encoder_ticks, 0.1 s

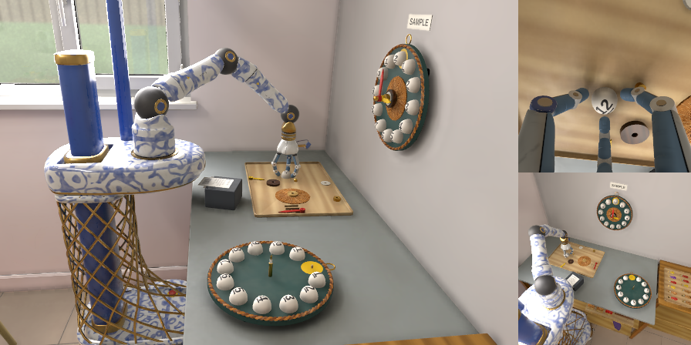R joints -42 65 -32 81 42 47 105, 566 200 25, 0 0 -100, -34 -94 0, 53, tips 0 -35 146, 30 18 146, -30 17 147. Torso joints 581. Base. Camera 259 -1326 660, 11 92 -38, 99 -11 3
1574,2783,1679,2966,2524,2583,3244,53,0,-35,146,30,18,146,-30,17,147,581,0,0,2048

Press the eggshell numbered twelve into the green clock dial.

1575,2784,1680,2967,2525,2580,3243,53,0,-34,147,30,18,146,-29,17,147,581,0,0,2048
